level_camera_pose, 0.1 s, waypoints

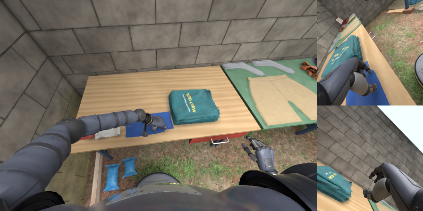R 437 605 200, -11 50 86, -6 -86 50, 21, tips 15 22 124, 15 73 125, 7 44 74, -10 40 66, -21 39 60. L 2 759 333, 0 100 0, -99 0 -16, 20, tips 15 -22 125, 15 -71 125, 7 -43 74, -10 -40 66, -21 -39 60. Base. Head -5 55. Camera 1596, 0 82 57, 100 0 0
R609651300489550586494414550021t500500500i500500500m500500500r500500500l500500500 L500690333500600500401500484020t500500500i500500500m500500500r500500500l500500500 B500500500 E500500

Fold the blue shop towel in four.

Ri500501501m500500499 L501691333500600500401500483021m500499500 E501500
